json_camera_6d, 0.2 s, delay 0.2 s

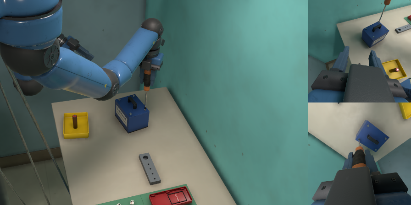R -25 -85 1430, -8 77 63, -96 -24 17, 30. L -277 -170 1547, 77 55 32, -20 68 -70, 55. Base. Camera 1076, 9 -77 -63
{"right": {"position": [-0.025, -0.085, 1.430], "rotation": [-0.280, 0.587, -0.759, -0.956, -0.239, 0.167], "gripper": 0.030}, "left": {"position": [-0.277, -0.170, 1.547], "rotation": [0.604, -0.482, -0.635, -0.197, 0.681, -0.705], "gripper": 0.055}, "base": [0.000, 0.000, 0.000]}

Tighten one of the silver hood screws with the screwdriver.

{"right": {"position": [-0.025, -0.093, 1.423], "rotation": [-0.065, 0.625, -0.778, -0.994, -0.106, -0.002], "gripper": 0.000}, "left": {"position": [-0.277, -0.170, 1.547], "rotation": [0.604, -0.482, -0.635, -0.197, 0.681, -0.705], "gripper": 0.055}, "base": [0.000, 0.000, 0.000]}
